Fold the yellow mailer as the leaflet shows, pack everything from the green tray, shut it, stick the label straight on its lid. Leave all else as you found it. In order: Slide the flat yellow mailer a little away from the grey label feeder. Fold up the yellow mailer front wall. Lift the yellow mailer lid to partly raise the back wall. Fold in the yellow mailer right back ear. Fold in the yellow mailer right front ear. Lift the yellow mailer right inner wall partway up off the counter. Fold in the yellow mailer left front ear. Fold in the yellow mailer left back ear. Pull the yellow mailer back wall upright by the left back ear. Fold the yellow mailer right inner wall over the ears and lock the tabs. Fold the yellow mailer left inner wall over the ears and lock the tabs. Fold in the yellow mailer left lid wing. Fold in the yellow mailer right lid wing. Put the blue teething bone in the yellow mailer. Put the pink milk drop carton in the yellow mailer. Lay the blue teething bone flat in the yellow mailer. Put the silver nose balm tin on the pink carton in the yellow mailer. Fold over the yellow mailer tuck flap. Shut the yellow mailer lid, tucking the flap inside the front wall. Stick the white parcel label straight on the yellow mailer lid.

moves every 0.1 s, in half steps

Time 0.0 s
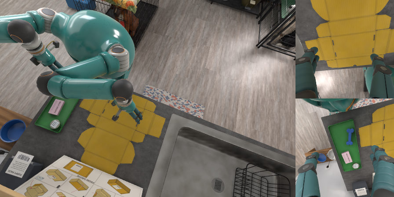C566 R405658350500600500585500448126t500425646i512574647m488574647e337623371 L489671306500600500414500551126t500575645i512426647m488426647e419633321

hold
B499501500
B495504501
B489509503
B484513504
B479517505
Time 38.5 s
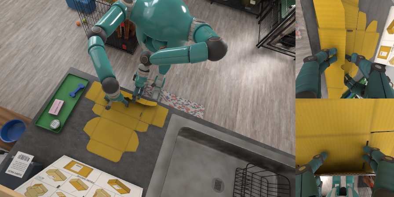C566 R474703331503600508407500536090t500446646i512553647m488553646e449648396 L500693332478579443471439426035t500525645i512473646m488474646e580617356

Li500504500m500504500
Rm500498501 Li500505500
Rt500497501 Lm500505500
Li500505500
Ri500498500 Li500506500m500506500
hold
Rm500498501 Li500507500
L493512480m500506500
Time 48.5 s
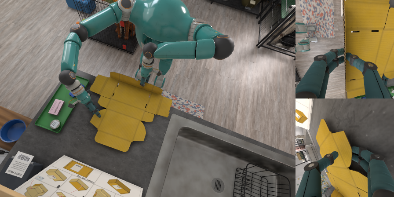C566 R447700312548571449451570552031t500475645i512523647m488524647e419663417 L511693358492598481463480409000t500509645i512494646m488495647e586614358

hold
hold
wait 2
Rm500502500 L500498498
L500496498
Ri500502500
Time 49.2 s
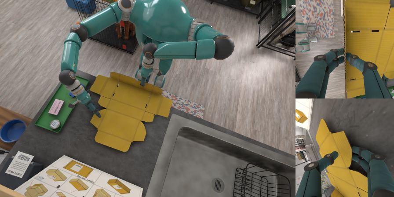C566 R447700312548571449451570552032t500475645i512524647m488524647e419663417 L511693357492598481463480409000t500509645i512494646m488495647e586614358

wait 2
Lt500491496i500506497m500508496
L500498500t500499500i500501500m500501500
Rm500502499 Lt500501500i500499500m500499500
L500494500t500503500i500498500m500497500
L501484502t500503499i500496499m500496499
L502468507498502500500t500507500i500493500m500490500
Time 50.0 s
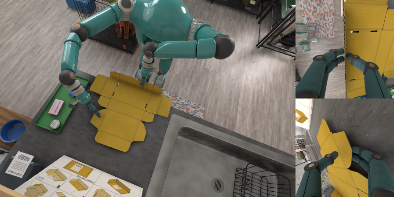C566 R447700312548571449451570552032t500475645i512524646m488524646e419663417 L511692357492598481463480409003t500512645i512491646m488493647e586613358

Rm500502501 L501444504497508497500t500514500i500486500m500483500
L500430500494518492500t500511500
Ri500502501 L499448489488542482500t500507500i500491501m500491500
L497480481480568472500e478492507
L494500476477580467500e474496504
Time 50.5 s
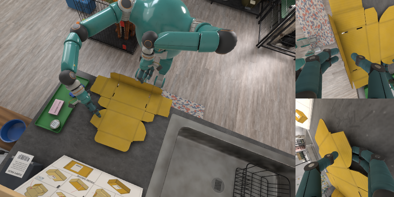C566 R447700312548571449451570552032t500475645i512524647m488524646e419663417 L512679356497596473435478427031t500525645i512477647m488477647e586609361

Rm500502501 L494506476475584467500i500499500e479500501
L496508474475584467500e486504498
Re497496503 L498510475475582467500e492502498
Ri500502500 L496512474477580469500e499506496
L492518473479576470500e502510492
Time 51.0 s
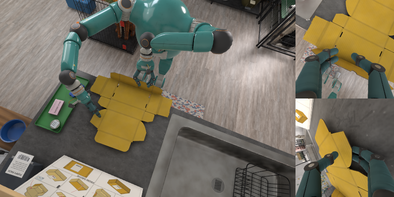C566 R447700312548571449451570552032t500475645i512524647m488524647e419662417 L510681349497588453400496499031t500525645i512476647m488476647e582609361

L486534467482566475500e495518488
Rm500501500 L478552464485554480500
L472570464491532487500
L471582468497512495500
L480570481
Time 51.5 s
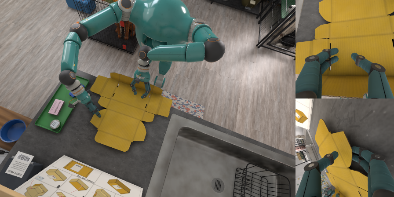C566 R447700312548571449451570552032t500475645i512524647m488524647e419662417 L504696339490584446408514538031t500525645i512476647m488476647e577618356

L493548494
L498530500
L502524500
L504524501t500503501
L504524499
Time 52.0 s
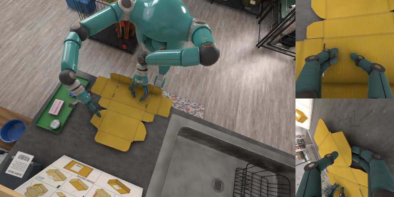C566 R448700313548571449451570552032t500475645i512524647m488524647e419662417 L503701339489583445408513538030t500522644i512476647m488475646e574622354

Ri500501500 Lt500504502
Lt500505503
R499504498498498500500
R503502495495490503500 L504520499t500506503m500502501
R509500488489478510500 L504518499t500507503e496500501
R515496481481466516500 Lt500508502m500503500
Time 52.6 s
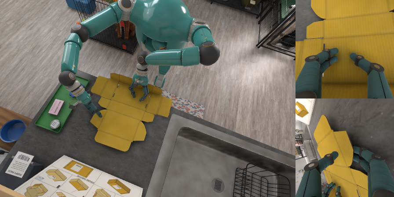C566 R449700312550571450442570542032t500475645i512525647m488524647e420663415 L503701339489583445408513538029t500522645i512476647m488475647e574621355

R520492478477458519500i500499500 Lt500509502
R519486484474454520500i500499500m500500499 Lm500503500
R516478494474452520500 L504518499t500509502m500503500
R513474505474452520500m500499500 Lt500510502
R514472512475452518500
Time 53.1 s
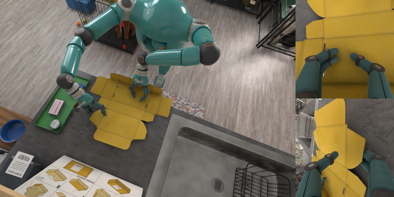C566 R453695311557570457421561496034t500475645i512526647m488525646e426662409 L503701339489583445408513538030t500523645i512476647m488476647e575621355

R511472515477450517500i500497499 Lt500510503
R510470517475450516500i500496499 Lt500510503
R509470521476450514500i500495499
R506470524476450514500i500494499 Lt500511503
R507468531476450513500i500493499
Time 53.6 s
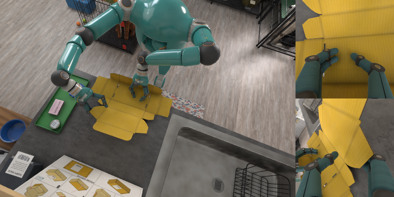C566 R456687317564571470427543447034t500475645i512527647m488525647e429659407 L503701339489583445408513538030t500524645i512476647m488476647e575621355

R507466537475448510500
R507466547472450512500i500493499 Lt500512503
R510468556468454512500i500493499
R512472565465458514500i500493499
R513478571464458513500 Lt500512503
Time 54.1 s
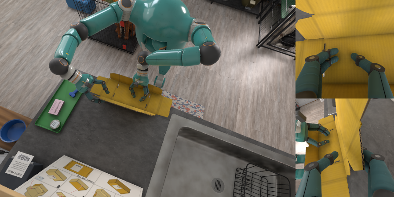C566 R459678332566571477454514412032t500475645i512524647m488525647e421658415 L503701339489583445408512538030t500524645i512476647m488477647e575621355

R515490578464458511500 Lt500513503
R515500578465460510500e450510568
R512506565471468509500e463512557
R508508543482478506500e479510536 Lm500501500
R499506504498496500500 Lt500513503
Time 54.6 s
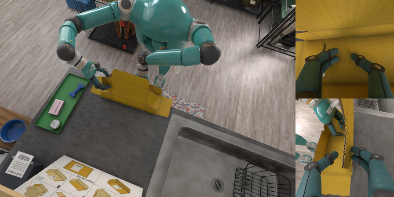C566 R462678348567571478480488403031t500475645i512522647m488524647e410661430 L503701339489583445408512538030t500524645i512476647m488477647e575621355

R489502468516514496500i500497499
R482500442527528490500i500498499
R478506431534538488500i500499499 Lm500500499
R477520436536542487500i500500499 Lt500513502
R476536448536544487500i500501500
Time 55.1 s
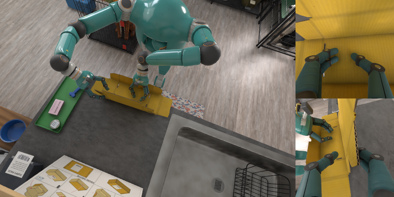C566 R457681334567570477452517414031t500475645i512521646m488524647e417659420 L503701339489583446408512538030t500524645i512476647m488477646e575621355

R474546454536544489500 Lm500499500
R475548459534542490500i500501501
R480538466525536490500i500501501 Lm500499501
R486528476518526492500i500501501
R491516487509514496500i500501500 Lt500513503
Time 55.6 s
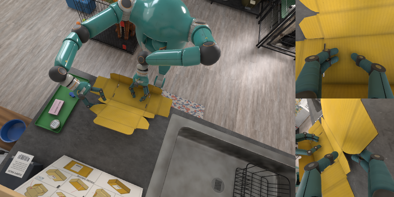C566 R452690325566570473432541439032t500475645i512523647m488524647e421662414 L503701338489583445408512538031t500524645i512476647m488477646e575621355

Lm500498501
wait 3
Lm500497501
R499500498
hold
hold
R499502498
Lt500513504m500496502
R500504498502500500500
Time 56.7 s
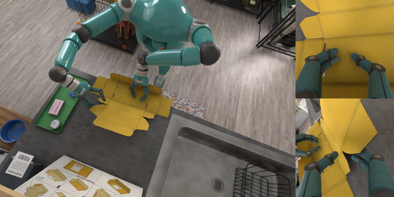C566 R452690325565571473431541440032t500475645i512524647m488524647e422662414 L503701339489583445408512537031t500524645i512476647m488477646e575621355

R500514506506504501500
R502526515512506503500 Lt500513503
R504540524520508503500
R509546529522510503500
R510530542511500505500
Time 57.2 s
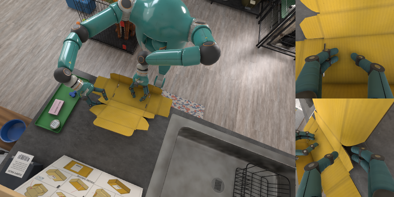C566 R453698330562575478427546450032t500475645i512524647m488524647e419664417 L503701339489583445408512538031t500524645i512476647m488476647e575621355

R510506548501492504500
R513484538509508498500
R519476523525530492500 Lt500513502m500497500
R522476512532540489500e491474510
R525482506534542488500
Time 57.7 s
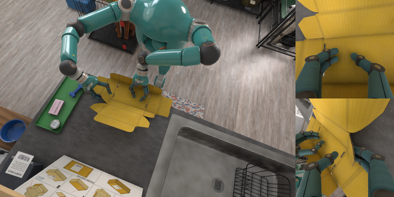C566 R458695339561577480422554469033t500475645i512525647m488525647e413661424 L503701339489583445408512538031t500524645i512476647m488476647e575621355

R526486503534542488500m500498499
R527488499534540488500
R527490492534542488500m500497499
R525494490534542488500i500498500
R523498489534542490500
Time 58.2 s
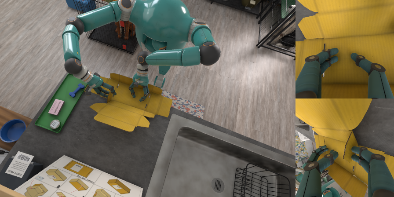C566 R465691339561576480426564519032t500475645i512525647m488524646e414657423 L503701339489583445408512538031t500524645i512476647m488476646e575621355

R519502488534542490500
R522506487532540489500m500500501
R529510485530534489500
R538518479518522494500m500501500
R544522472
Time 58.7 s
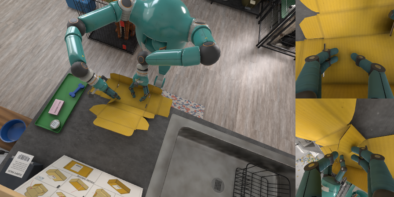C566 R473693335561577480444560557032t500475645i512524647m488523647e418656418 L503701339489583445408512538031t500524645i512476647m488476646e575621355

R536524474
R516520477 Lm500498501
R491502496 Lt500513503
R473488516498498500500
R458480526489486501500
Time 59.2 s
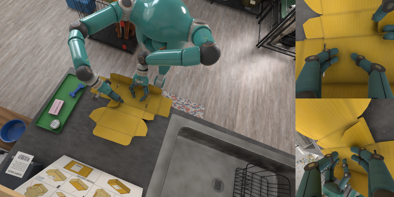C566 R476695332561577480444560557031t500475645i512522646m488524646e419657416 L503701339489583445408512538031t500524645i512476647m488476647e575621355

R451480529480474505500i500501500
R457486522471464509500e479494528
R465492518466458510500i500501500
R458482520468458511500i500501500
R448470524470462511500
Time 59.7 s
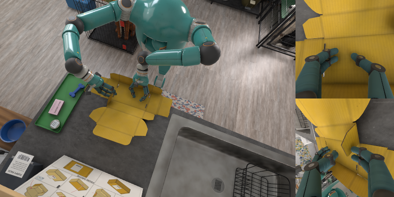C566 R464690340561577480426564519031t500475645i512523647m488524646e414656424 L503701339489583445408512538031t500524645i512476647m488476647e575621355

R451468523477472509500
R463476517486482505500
R480486507493490502500
hold
R499500498 Lm500499501
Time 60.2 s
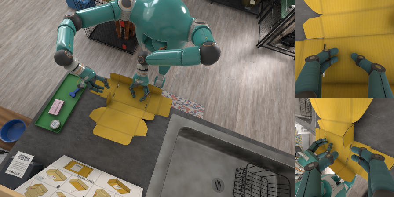C566 R456684344561577480421562499032t500475645i512524647m488524646e411655428 L503701339489583445408512537031t500524645i512476647m488476647e575621355

hold
R498502500502502499500
R499502510512512495500 Lt500512503
R500504523521524491500
R499504535532538488500
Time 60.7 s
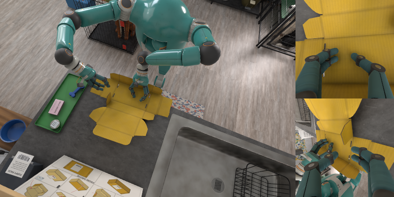C566 R456684347562576480425565516032t500475645i512524647m488524646e410654430 L503701339489583445408513537031t500524645i512476647m488476647e575621355

R499504543541548484500
R501506546544552480500
R502506548546552481500
R500506548546552481500
R500506548546552483500e484478554
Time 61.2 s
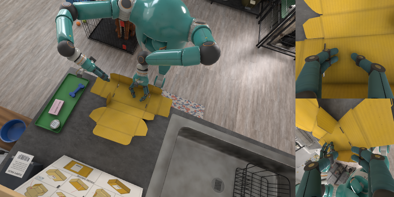C566 R457685361565573480458556571032t500475645i512524647m488524646e404652443 L503701339489583445408513537031t500524645i512476647m488476647e575621355

R500506548546552483500
R503504546544550480500
R508518543542548482500
R512530534537544485500 Lt500511503
R521544516525526490500
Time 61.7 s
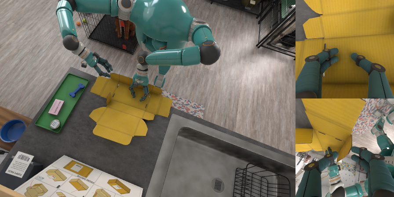C566 R460690372567571477503528596032t500475645i512524647m488524646e401648457 L503701339489583445408513537031t500524645i512476647m488476647e574620355

R524552494511510497500 Lm500499500
R517546475505504497500
R505530464502504499500 Lm500499500
R498510460491492504500
R498494460477476509500
